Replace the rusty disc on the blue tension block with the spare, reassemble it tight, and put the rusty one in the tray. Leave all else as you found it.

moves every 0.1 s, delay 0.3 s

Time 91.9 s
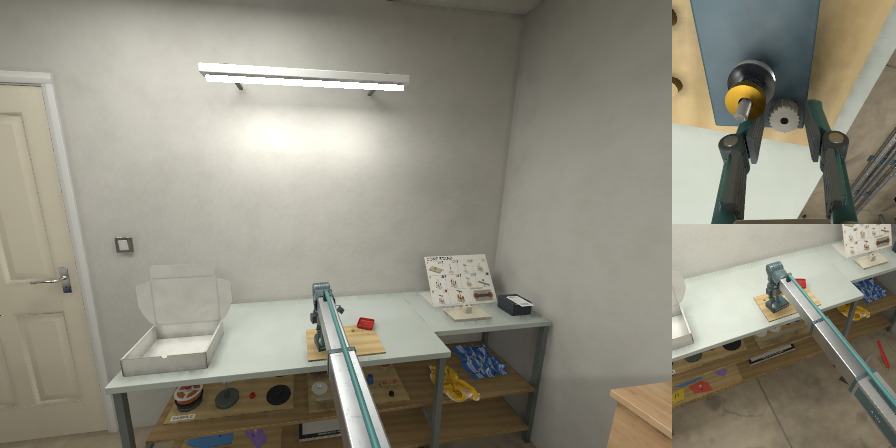C511 R485678505500600500542500409034e490623481

hold
R500498500
R500494500
R500488500
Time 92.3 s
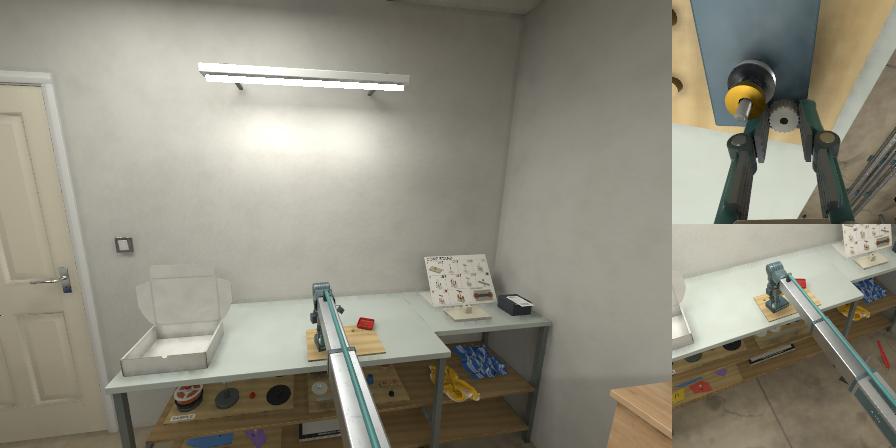C511 R485678505500600500542500409024e490623481

R500483500
R500476500
R500470500
R502468502
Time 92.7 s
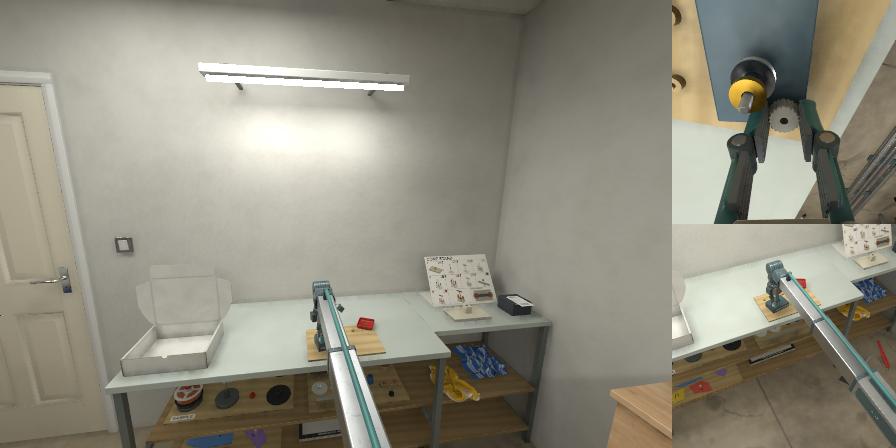C511 R485676505500600500542500409024e490622481

R504469505
R508477510
R511485513
R513493515
